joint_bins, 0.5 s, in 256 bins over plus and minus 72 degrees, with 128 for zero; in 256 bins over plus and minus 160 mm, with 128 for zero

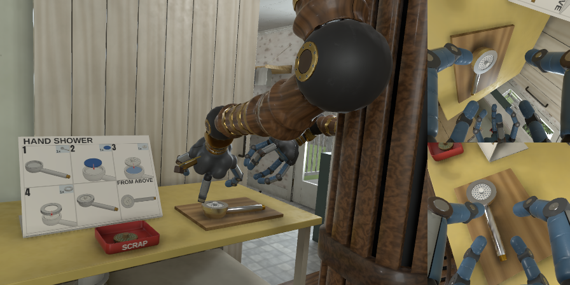R joints -24 -1 19 92 49 -78 56, 571 4 164, 15 75 -64, 60 -59 -54, 66, tips 0 -43 179, 43 0 179, 0 43 179, -43 0 179. L joints -5 -40 5 121 18 -33 -124, 442 226 176, 75 -14 -65, 35 91 20, 111, tips 0 66 178, 65 0 178, 0 -65 178, -65 0 179. Torso joints 654. Camera -520 546 416, 94 -32 -13, -32 -95 6

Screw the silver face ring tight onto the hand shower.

done
